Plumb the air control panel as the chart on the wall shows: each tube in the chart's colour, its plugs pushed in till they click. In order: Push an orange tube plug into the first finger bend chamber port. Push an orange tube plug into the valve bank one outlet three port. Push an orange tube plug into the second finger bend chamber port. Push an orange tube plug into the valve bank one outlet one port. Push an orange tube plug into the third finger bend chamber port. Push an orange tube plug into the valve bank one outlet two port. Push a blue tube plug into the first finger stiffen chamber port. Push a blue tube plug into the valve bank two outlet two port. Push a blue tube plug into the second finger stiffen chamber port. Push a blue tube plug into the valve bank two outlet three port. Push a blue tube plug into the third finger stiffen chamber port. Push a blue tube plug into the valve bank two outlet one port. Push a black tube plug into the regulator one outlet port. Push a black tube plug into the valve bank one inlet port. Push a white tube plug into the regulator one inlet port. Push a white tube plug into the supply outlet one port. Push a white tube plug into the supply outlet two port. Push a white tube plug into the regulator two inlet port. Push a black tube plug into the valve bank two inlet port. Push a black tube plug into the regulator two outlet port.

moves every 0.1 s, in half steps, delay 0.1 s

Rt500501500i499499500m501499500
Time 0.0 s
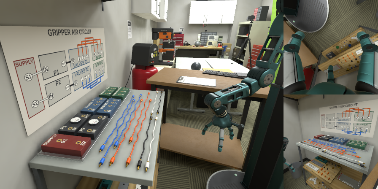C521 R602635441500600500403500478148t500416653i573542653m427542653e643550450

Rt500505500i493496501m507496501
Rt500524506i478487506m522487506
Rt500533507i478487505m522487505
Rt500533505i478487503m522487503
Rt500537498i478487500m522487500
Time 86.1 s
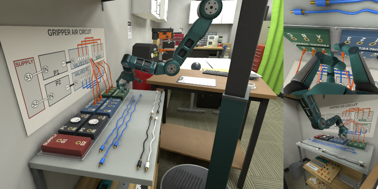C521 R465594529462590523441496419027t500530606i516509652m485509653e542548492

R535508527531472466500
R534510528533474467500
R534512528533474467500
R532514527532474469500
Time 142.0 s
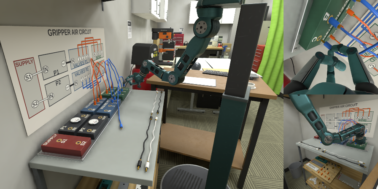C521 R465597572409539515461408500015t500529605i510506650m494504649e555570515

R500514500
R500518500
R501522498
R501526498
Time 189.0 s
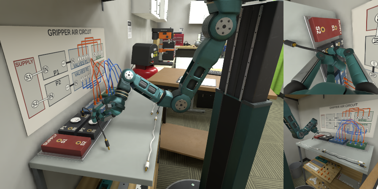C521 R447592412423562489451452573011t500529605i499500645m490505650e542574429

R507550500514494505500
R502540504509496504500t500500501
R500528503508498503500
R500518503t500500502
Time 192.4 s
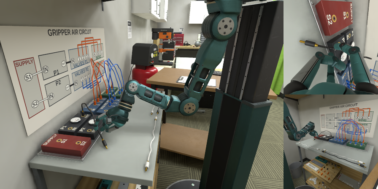C521 R452604414430570512467453582029t500530607i517510653m483510653e548576426

R504498491497542469500
R504498491499536463500
R502496490498530457500
R501496488496520453500
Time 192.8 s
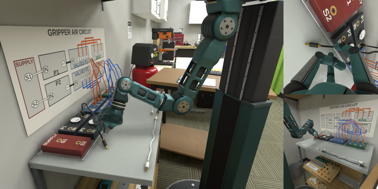C521 R454604412455585528481461590029t500530606i517510653m483510653e535570422

R501496488494514449500
R499496487489508449500
R498496486486504451500
R497496481483500451500
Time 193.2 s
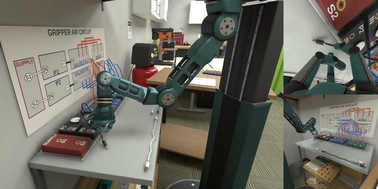C521 R455603410486595527478471593029t500530606i517510653m483510653e522562420

R497496476479498453500
R496498471481500465500
R496500471488500479500
R499500480494500491500
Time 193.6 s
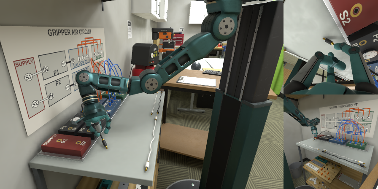C521 R455603405517597514472491596029t500530606i517510653m483510653e506546420

hold
hold
R499502502
hold
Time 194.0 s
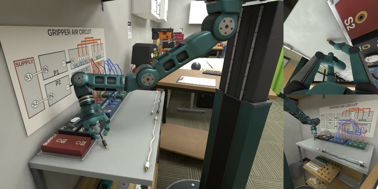C521 R455603402521597512472494596029t500530606i517510653m483510653e503542420

hold
hold
hold
R502512504498490499500
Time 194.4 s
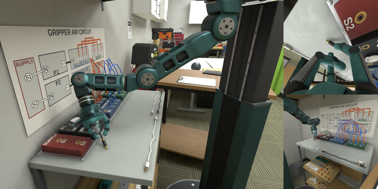C521 R455603402521597512472495596029t500529607i517510653m483510653e503542420

R503526510498484499500
R502530514498488499500
R501526516
R500520514
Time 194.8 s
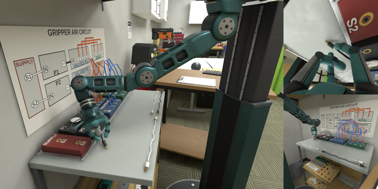C521 R455607404521597513464496593029t500530606i517510653m483510653e502540420

R499514512
R500508507
hold
hold
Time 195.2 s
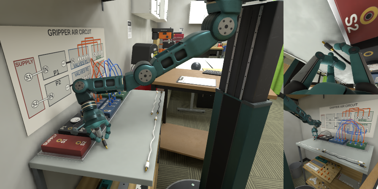C521 R455610406521597512464496593029t500529607i517510653m483510653e501539421

hold
Ri484491493m515491494
Ri482489489m518490490
Ri482490489m517490490
Ri482490487m518490487
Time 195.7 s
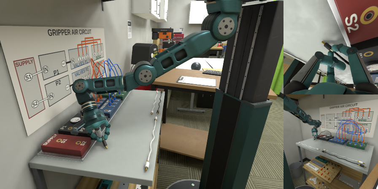C521 R455610406521597512464496593017t500530607i509505649m490506650e501539421

Ri482490487
hold
hold
Rt500500499
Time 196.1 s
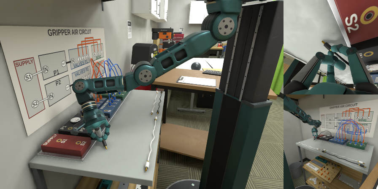C521 R455610406521597512464496593016t500529607i508505649m491505649e501539421

Rt500500498
hold
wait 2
R490478498500502503500
R475454497501502508500
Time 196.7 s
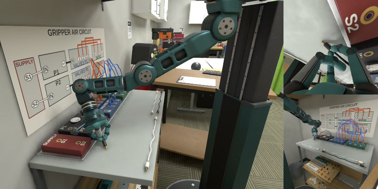C521 R455610406521597512464496593016t500530605i508505649m491505649e501539421

R458430507505500513500
R448418525510494517500
R438420547518486523500
R434436563523480526500
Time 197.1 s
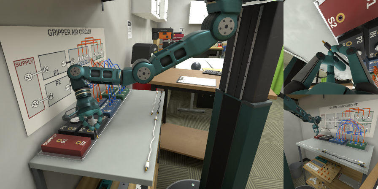C521 R444593411507598520462484591016t500529605i508505649m491505649e498535421

R433456578525474530500
R438470586526472533500
R449482591525470534500
R460488592524468536500
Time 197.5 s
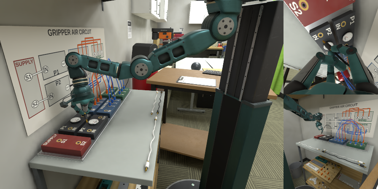C521 R430586429479591535452459577016t500530604i508505649m491505649e498535425

R478496594523466533500
R492502595524464532500
R507510595524462529500
R516514596523462526500
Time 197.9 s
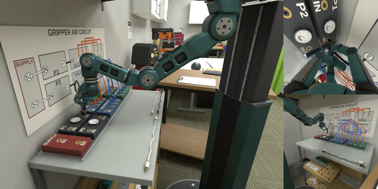C521 R426585447453579540447439559016t500530604i508505649m491505649e505546430

R515516601522460525500
R505518604520460524500
R494526596517466521500
R483532581512474518500
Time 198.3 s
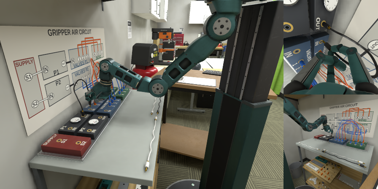C521 R427588468430563533446422533016t500529605i508505649m491505649e518559439

R478534553506484512500
R479530530504492505500
R486516510
R494506501502500501500
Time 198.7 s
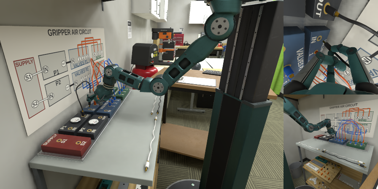C521 R423595478422556528449417524016t500530605i508505649m491505649e521559446

hold
hold
hold
R500502500496500492500
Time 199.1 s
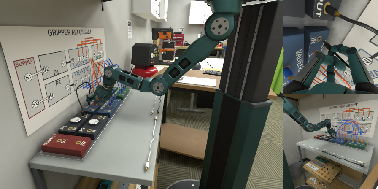C521 R423595478422555528450417523016t500529605i508505649m491505649e521560445

R500504497494498484500
R498502499494498481500
R498504499494500481500
R500506500496500488500
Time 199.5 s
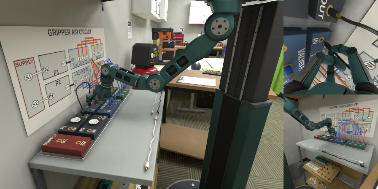C521 R423596478429566525440425526016t500530604i508505649m491505649e515554447

R500510500
R500514500
R500512500
R500512500
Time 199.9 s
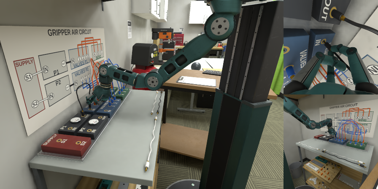C521 R423598478430567525438426527016t500529604i508505649m491505649e515553447

R501514498
R501514498
hold
hold
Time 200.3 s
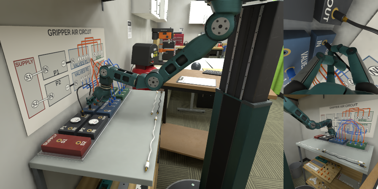C521 R423600477430567525439426526016t500529605i508505649m491505649e515554447

hold
R500512500
R500520500
R501528498
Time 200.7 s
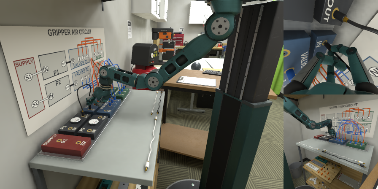C521 R423600478430566525439425526016t500530604i508505649m491505649e515554447

R501536498
R503540500t500500502
R501536498
R503536500t500499500
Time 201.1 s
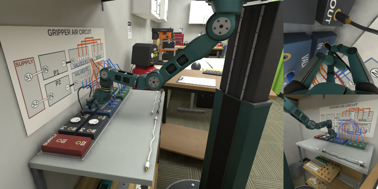C521 R422602478428565525440424526017t500530606i509505648m490506649e515554447

R503532500
R503514500t500500499
R503496500
R503494500
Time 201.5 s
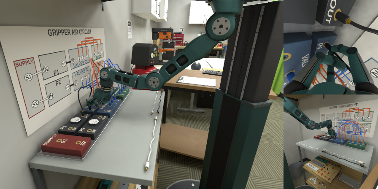C521 R423602478430566525439425526016t500529605i508505648m491505649e515554447

hold
R503496500t500500502
R501496498
Ri499500497m501499496
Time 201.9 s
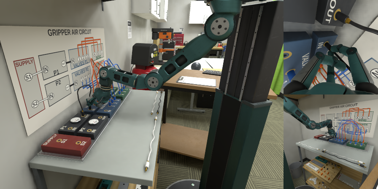C521 R423601477430567525438426527016t500529606i508505648m491505649e515554447

Ri509505499m491505499
Rt500500499i509505499
Rt500500498i509505498m491505498
Ri505503502m495503502
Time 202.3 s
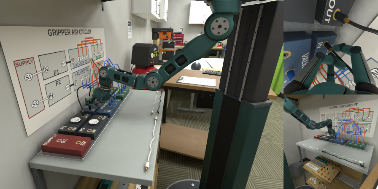C521 R423601477430567525438426527027t500529606i515509647m484509648e515554447

Rt500500499i501500504m500500504
Ri496498503m505497503
Rt500500501i497498503m504498503
Rt500500502i498499502
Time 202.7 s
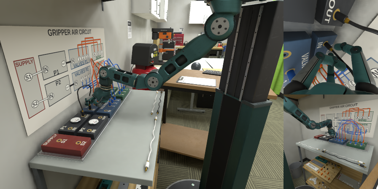C521 R423601477430567525438426527028t500529605i516509650m483510651e515554447

Ri500500502
hold
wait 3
R499502502
hold
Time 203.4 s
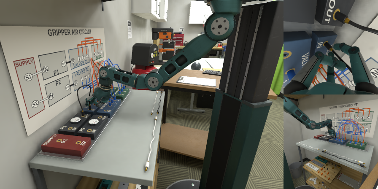C521 R423601477430567525438426527027t500530606i515509652m484509652e515554447

hold
hold
R521494488503498500500
R545488470507496497500
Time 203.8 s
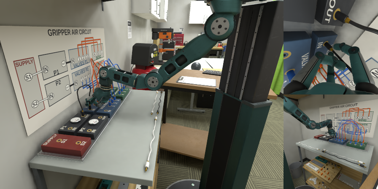C521 R424601477430567525438426526027t500529607i515509652m484509652e516555447

R573490451519490494500
R595490442531484490500
R609490452540480489500
R614490477542476485500
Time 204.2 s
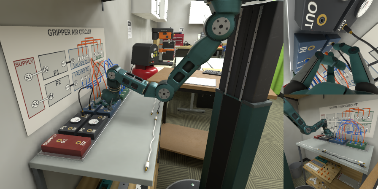C521 R442598467431566531432427504027t500529607i515509652m484509652e531568437

R612494517538472480500
R607500553533472474500
R597504578528472471500
R589506586523472467500
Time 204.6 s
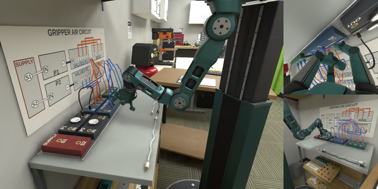C521 R465598475435569533424441473027t500529607i515509652m484509652e546575436

R582506592521472463500
R579506597519474459500
R573504602519476459500
R569502604518476457500
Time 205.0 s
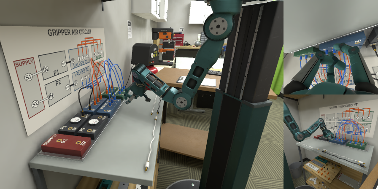C521 R480599492447579531419464454027t500529607i515509652m484509652e549576439

R566500605519478455500
R565498606519478455500
R566500605519480455500
R566502605519480455500
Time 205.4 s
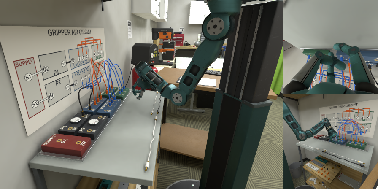C521 R496599517471589535423501436027t500529607i515509652m484509652e547573448

R565504602519478455500
R566506605519476455500
R566506605519476455500
R564504604520476458500
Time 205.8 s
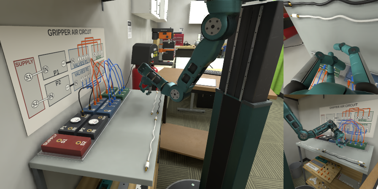C521 R510600539494590544440532426027t500529607i515509652m484509652e548571455

R564504604518476457500
R564504601517478458500
R558508592515480461500
R550514579511482466500
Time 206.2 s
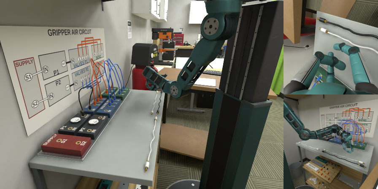C521 R522601558510585552462552423027t500529607i515509652m484509652e549570460

R534522556508486479500
R519528533505492489500
R508520513
R502508504501498498500
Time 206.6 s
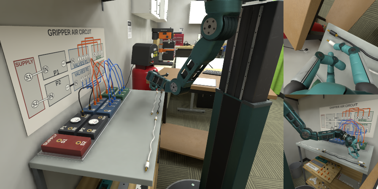C521 R529606568518580557476560423027t500529607i515509652m484509652e550567466

hold
hold
R502506501499492502500
R504512505496486502500
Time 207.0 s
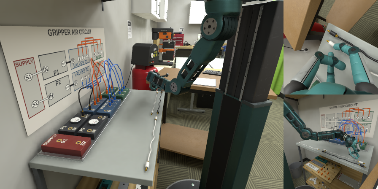C521 R529606569517580557478560423027t500529607i515509652m484509652e550567466

R505518506493482503500
R503516507493482503500
R503522507
R501526506
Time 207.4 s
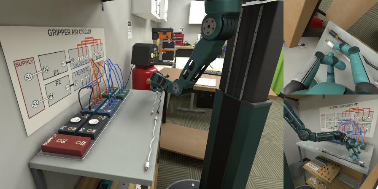C521 R530611570509583555486556418027t500529607i515509652m484509652e553569466

R500524503
R499518502
R500510500
hold
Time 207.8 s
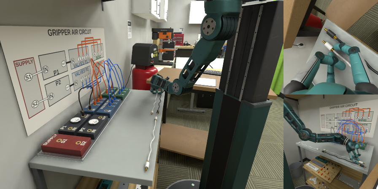C521 R530614571509583556486556418027t500529607i515509652m485509652e553568466

hold
Ri501500501m500500501
Ri491495500m510494500
Ri482490490m517490490
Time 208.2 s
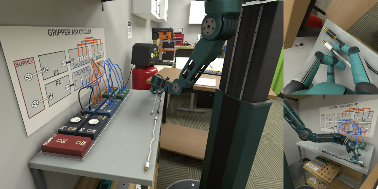C521 R530614570509583556486556418024t500529607i514508653m486508653e553568466

Ri484491490m515491490
hold
Rm511494493
Ri489494493
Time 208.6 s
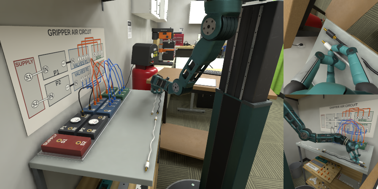C521 R530615570509583555486556418017t500529607i510505650m491505650e553568466

hold
R500500500t500500498
hold
hold
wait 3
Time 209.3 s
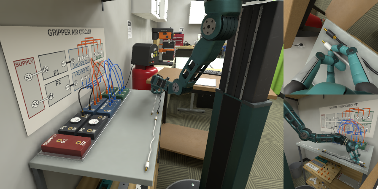C521 R530615570509583555486556418018t500529605i510506650m491505650e553568466

R508478489499502502500
R512460472495506507500
R500454437491510516500
R483460405484510523500
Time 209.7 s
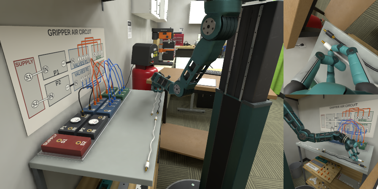C521 R531610566508584553482554418017t500529605i510506650m491505650e554570464

R469468388479510527500
R461478385476508527500
R457484387473506528500
R456484389472506527500
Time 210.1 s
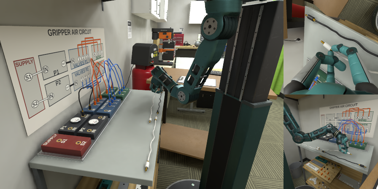C521 R524604543494591541468537413018t500529605i510506650m491505650e558575452

R453484389469506527500
R449484388466506528500
R446486392465506529500
R442488394464506531500
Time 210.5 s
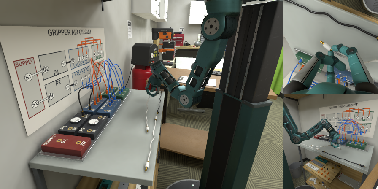C521 R514600519476595521459510409018t500529605i510506650m491505650e559577446

R439492396462506530500
R435494398462508530500
R432496399462508530500
R429498402461508529500
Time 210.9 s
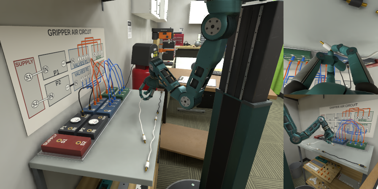C521 R501598497456590499456478413017t500529605i510505650m491505650e558577443

R426498404463510528500
R422496406467512526500
R418494408471514524500
R417494410474514523500
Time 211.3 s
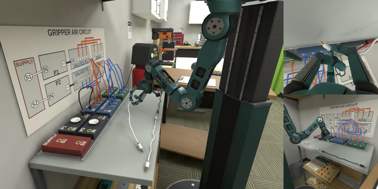C521 R485597476440578483457450424017t500529605i510505650m491505650e558578440

R415492412477514523500
R414490410480514522500
R414488410482514522500
R415490412483514520500
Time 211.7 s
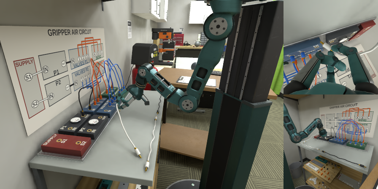C521 R464594455425563479460431439017t500529605i509505650m491505650e555577435

R414490410483512517500
R413492412481510513500
R408496416480506508500
R402500424479504502500
